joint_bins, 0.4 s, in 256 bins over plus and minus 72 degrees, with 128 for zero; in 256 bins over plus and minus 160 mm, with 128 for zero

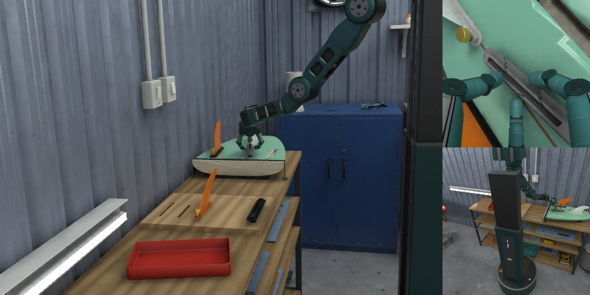R joints 25 34 37 -85 -54 -77, 520 -380 117, 9 -57 -82, -13 81 -57, 37, tips 0 -27 153, 23 13 152, -23 13 153. Torso joints 835. Base. Camera 202 1680 587, 21 -95 -22, -98 -20 -4

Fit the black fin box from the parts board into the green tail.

128 124 143 136 126 115 64 128 128 128 128 128 128 128 128 128 128 128 128 128
